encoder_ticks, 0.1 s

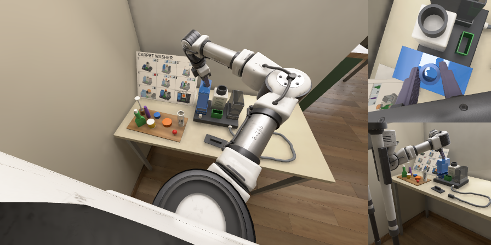R joints 30 106 -90 89 -97 100 113, 824 70 982, 24 -35 -91, -83 -56 -1, 31. Torso joints 596. Base. Camera 241 21 1379, 58 17 -80, 28 -96 0
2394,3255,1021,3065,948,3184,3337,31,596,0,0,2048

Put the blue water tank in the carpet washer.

2393,3251,1013,3069,940,3181,3341,26,596,0,0,2048
